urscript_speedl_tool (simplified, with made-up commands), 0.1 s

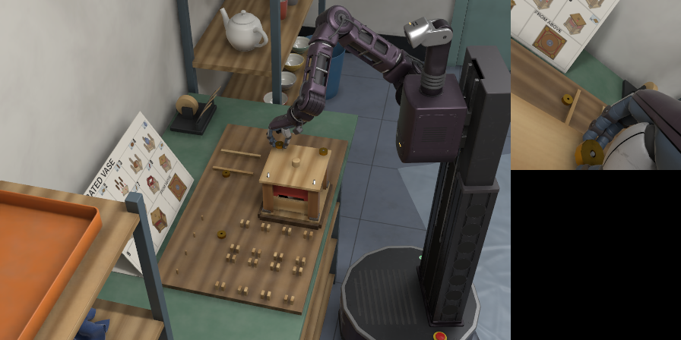R 23 1280 1540, 0 100 0, -89 0 46, 19, tips 12 23 104, 20 55 105, 5 56 105, -9 36 47, -18 35 43. Base. Camera 1468, -3 67 74, 100 4 0

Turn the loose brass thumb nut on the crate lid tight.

speedl(in_tool([0.000, -0.005, -0.002, -0.04, 0.02, 1.02]), a=5)
rq_move(241)
set_thumb([-0.007, -0.053, 0.016])
set_index([0.008, 0.021, 0.006])
set_middle([0.002, 0.032, 0.014])
set_ring([0.000, 0.000, 0.000])
set_little([0.000, 0.000, 0.000])
set_base([0.000, 0.000, 0.00])
